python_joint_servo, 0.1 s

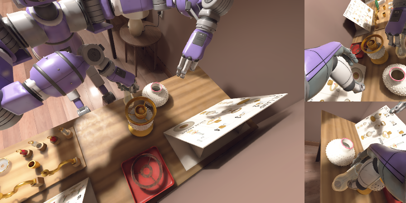R joints 125 18 -86 118 -119 72 -121, 437 109 142, 0 0 -100, 71 70 0, 32, tips 15 22 125, 24 68 126, 6 69 126, -10 40 66. L joints 143 54 -89 68 123 -85 -48, 579 285 284, 0 0 -100, -40 92 0, 58, tips 15 -10 125, 24 -83 126, 7 -83 125, -10 -40 66. Torso joints 308. Camera 778 -81 672, -36 38 -85, 65 76 7
right.servo_j([2.175, 0.322, -1.505, 2.054, -2.072, 1.261, -2.112])
right.gripper.move(0.032)
right.move_thumb(0.015, 0.022, 0.125)
right.move_index(0.024, 0.068, 0.126)
right.move_middle(0.006, 0.069, 0.126)
right.move_ring(-0.010, 0.040, 0.066)
left.servo_j([2.499, 0.943, -1.560, 1.186, 2.146, -1.479, -0.845])
left.gripper.move(0.058)
left.move_thumb(0.015, -0.010, 0.125)
left.move_index(0.024, -0.083, 0.126)
left.move_middle(0.007, -0.083, 0.125)
left.move_ring(-0.010, -0.040, 0.066)
torso.move(0.308)

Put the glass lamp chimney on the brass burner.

right.servo_j([2.179, 0.322, -1.501, 2.053, -2.065, 1.264, -2.113])
right.gripper.move(0.015)
right.move_thumb(0.017, 0.045, 0.118)
right.move_index(0.022, 0.057, 0.122)
right.move_middle(0.006, 0.057, 0.121)
right.move_ring(-0.010, 0.040, 0.063)
left.servo_j([2.498, 0.947, -1.562, 1.194, 2.144, -1.478, -0.832])
left.gripper.move(0.062)
left.move_thumb(0.015, -0.007, 0.125)
left.move_index(0.024, -0.087, 0.126)
left.move_middle(0.007, -0.086, 0.125)
